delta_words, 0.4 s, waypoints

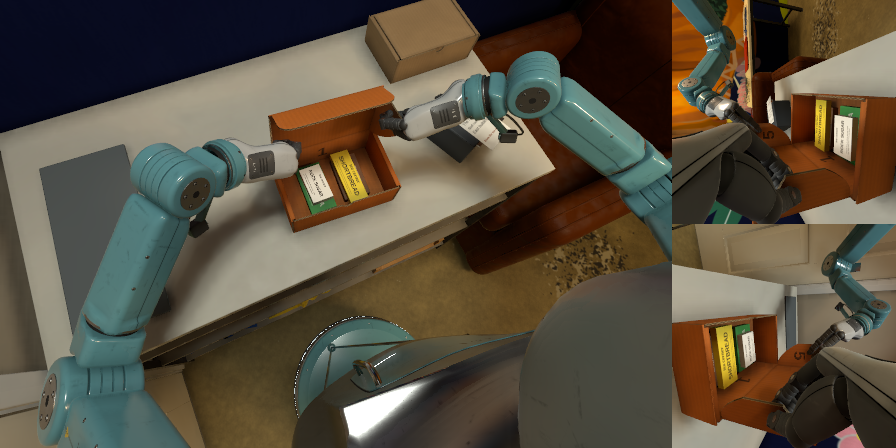R 149 530 381, -38 72 58, -83 1 -55, 0, tips 16 39 123, 20 50 124, 5 54 122. L -63 528 304, -7 72 69, -100 -2 -9, 0, tips 16 -39 122, 20 -51 125, 5 -52 122. Base. Camera 1454, 8 95 32, 100 -8 0

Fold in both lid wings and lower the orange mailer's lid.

R left 5 down 21 near 33 tipaway 13 cw 6 tipleft 6t504525488i499480489m500498499 L right 24 down 21 near 23 tipaway 14 ccw 7 tipleft 4t502477489i499519490m500502499 B500500500
